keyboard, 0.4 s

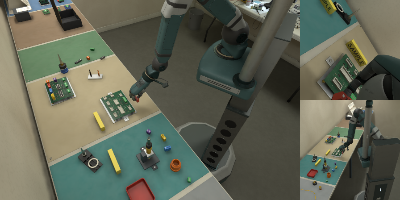R -63 777 701, -13 97 20, -85 0 -53, 0, tips 13 36 123, 17 57 125, 7 44 68. Base. Camera 849, 1 75 66, 100 -1 0

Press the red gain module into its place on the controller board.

> a110 r4 w2 k1 e3 thumb 1 0 0 middle 0 0 -3
